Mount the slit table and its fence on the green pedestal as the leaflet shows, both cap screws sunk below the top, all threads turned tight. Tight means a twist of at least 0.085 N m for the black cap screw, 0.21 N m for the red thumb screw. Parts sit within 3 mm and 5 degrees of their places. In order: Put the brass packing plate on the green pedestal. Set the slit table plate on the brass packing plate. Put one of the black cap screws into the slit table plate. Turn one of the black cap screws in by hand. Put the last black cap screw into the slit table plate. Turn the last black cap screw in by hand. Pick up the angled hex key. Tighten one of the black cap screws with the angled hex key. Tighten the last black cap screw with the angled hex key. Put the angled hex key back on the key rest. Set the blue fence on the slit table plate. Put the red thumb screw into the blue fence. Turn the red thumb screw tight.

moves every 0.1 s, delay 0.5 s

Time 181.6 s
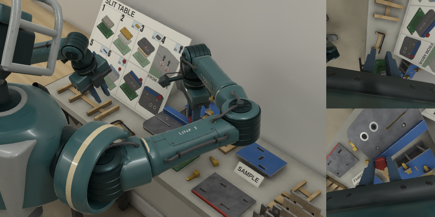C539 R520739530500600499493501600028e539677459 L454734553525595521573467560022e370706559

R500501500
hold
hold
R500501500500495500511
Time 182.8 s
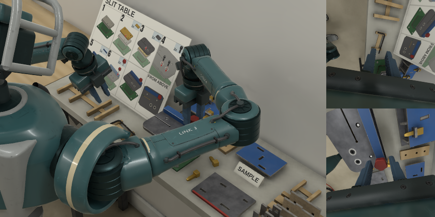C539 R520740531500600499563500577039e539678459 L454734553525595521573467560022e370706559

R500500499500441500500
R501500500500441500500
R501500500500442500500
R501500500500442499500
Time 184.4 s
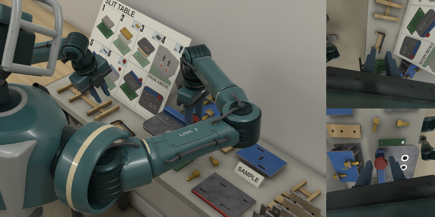C539 R520739530501600500460500408039e539679458 L454734553525595521573467560022e370706559

R500500500500441500500
R500500500500441500500
R500500500500445499500
R500500500500465499500
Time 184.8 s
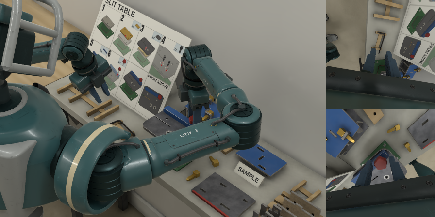C539 R520739530501600500543499410039e539678459 L454734553525595521573467560022e370706559

R500500500500487500500
hold
hold
R500500500500507500481
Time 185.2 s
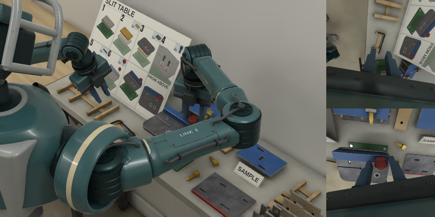C539 R520739531500600500596500473039e539679458 L454734553525595521573467560022e370706559

R500500500500517500500
R500500500500534500500
R500500500500549500500e499496502
R500500500500557500500
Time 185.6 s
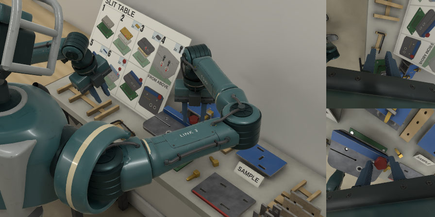C539 R520739531500600500600500494039e539680458 L454734553525595521573467560022e370706559

R500500500500559501500
R500500500500558501500
R499500500500558500500
R499500500501559500500
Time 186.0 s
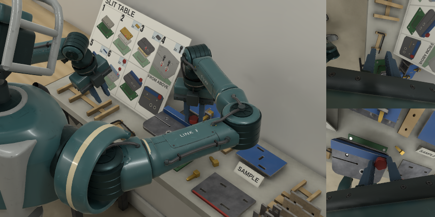C539 R520739531501600500592500460028e539679458 L454734553525595521573467560022e370706559

R499500500501559501500
R499500500501559501500
R499500500501558500500e500496500
R499500500501558500500
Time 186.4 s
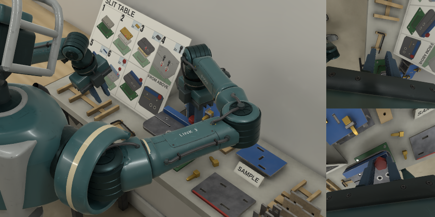C539 R520739530501600499531499405028e539679459 L454734553525595521573467560022e370706559

R499500500501558500500
R499500501501558500500
R499500501501558500500
R499500501501559500500
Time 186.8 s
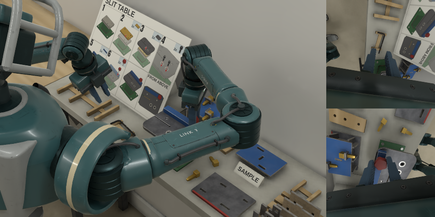C539 R520739530501600499448499414028e539679458 L454734553525595521573467560022e370706559

R499500501501559500500
R499500501501559500500
R499500501501559500500e500498500
R499500501501559499500
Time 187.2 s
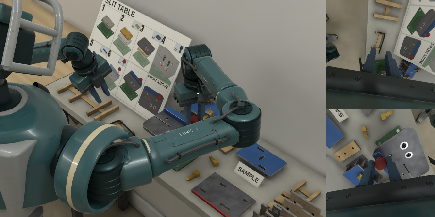C539 R520739530500600499402500481028e539678458 L454734553525595521573467560022e370706559

R499500501501558499500
R500500501501558500500
R500500501501559500500
R500500501501559500500e500498500
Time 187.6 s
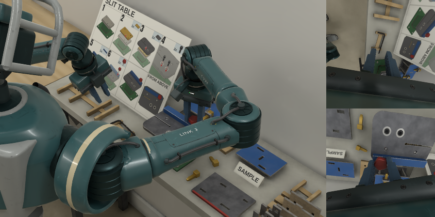C539 R520739530500600499422500562028e539678458 L454734553525595521573467560022e370706559

R500500501501558500500
R500500501501558500500
R500500501501555500500
R500500501501535500500
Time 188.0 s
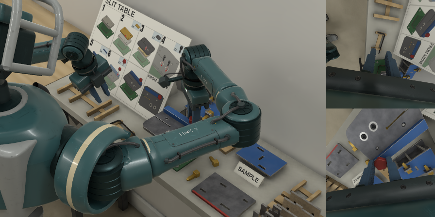C539 R520740530500600500495501600028e539678458 L454734553525595521573467560022e370706559

hold
hold
R500500500501500500500
R500500500501499500511
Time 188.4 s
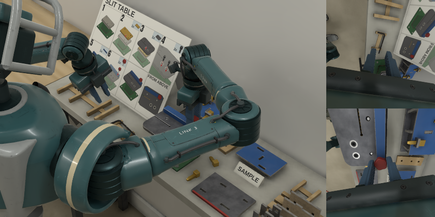C539 R520740530500600499571500570028e539678459 L454734553525595521573467560022e370705559

R500500500501495500500
R500500500501488500500e500497500
R500501500500470500500
R500500500500452499500
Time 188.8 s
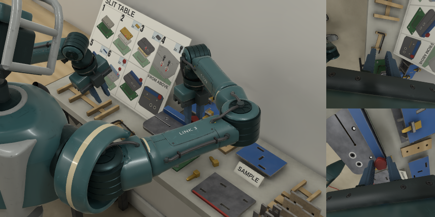C539 R520740531500600499584500554028e539678459 L454734553525595521573467560022e370705559

R500500500500443500500
R500500499500442500500
R500500499500441499500
R500500499500441499500
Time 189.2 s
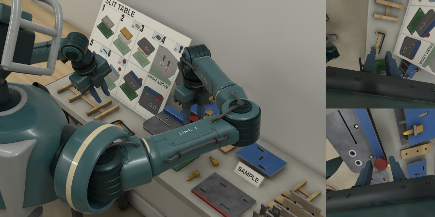C539 R520740531500600500571500571039e539677459 L454734553525595521573467560022e370706559

R500500500500442500500e500499500
R500500500500441500500
R500500500500441499500
R500500499500441499500
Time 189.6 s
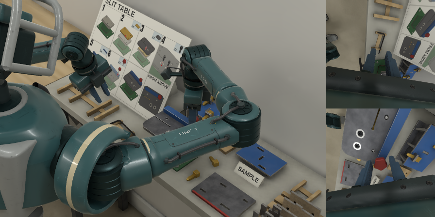C539 R520740530500600500494500600039e539678458 L454734553525595521573467560022e370706559

R501500500500441500500
R501500500499440500500e500498499
R500500500500441499500
R500500501500442499500
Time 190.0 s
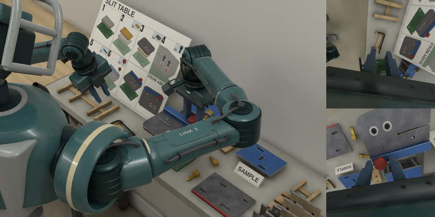C539 R520740530500600500421500561039e539678458 L454734553525595521573467560022e370706559

R501500500500442500500
R501500500499441500500
R500500500500441500500
R499500501500440500500
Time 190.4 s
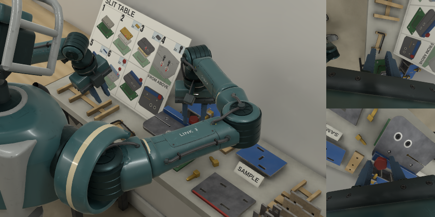C539 R520740530500600500402500480039e539678458 L454734553525595521573467560022e370706559

R500500501500441499500e499498502
R500500501500441499500
R500500500500441500500
R500500500500441500500
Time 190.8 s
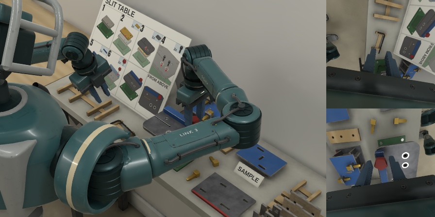C539 R520740530500600500451500413039e539679458 L454734553525595521573467560022e370706559

R500500500500441499500
R500500500499441499500e499497502
R500500500499441500500
R500500501500445500500
